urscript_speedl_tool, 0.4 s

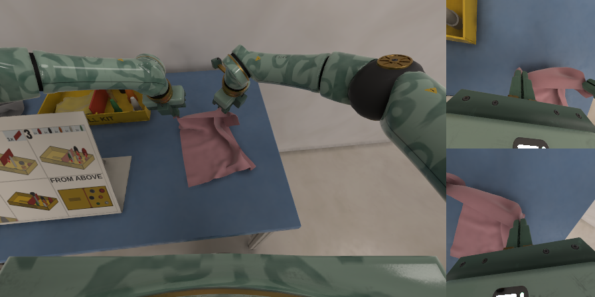R 9 498 479, -15 96 25, 65 -9 75, 2. L -159 498 464, 8 95 32, 100 -9 3, 2. Base. Head 0 57. Camera 593, 0 84 54, 100 0 0

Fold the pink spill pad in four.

speedl(in_tool([0.001, 0.000, 0.001, -0.01, 0.01, -0.01]), a=5) # right
rq_move(254) # right
speedl(in_tool([0.000, 0.000, 0.000, 0.00, 0.00, 0.00]), a=5) # left
rq_move(248) # left
set_base([0.000, 0.000, 0.000])
set_head([0.00, 0.00])
